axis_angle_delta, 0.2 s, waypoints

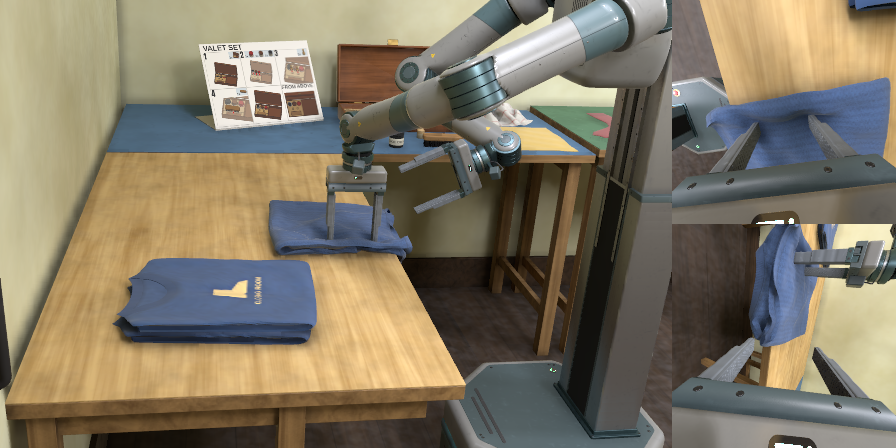R 432 -106 73, 91 0 -42, 42 0 91, 109. L 612 87 23, 0 0 -100, 100 -1 0, 90. Base. Camera 920 1708 710, -15 -92 -37, -99 14 5

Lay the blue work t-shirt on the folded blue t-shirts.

right position: -1.4 0.0 -2.6; rotation: -0.01 -1.00 0.00 11.5
left position: 0.0 0.0 0.0; gripper: 9.0
base: 0.0 0.0 0.0
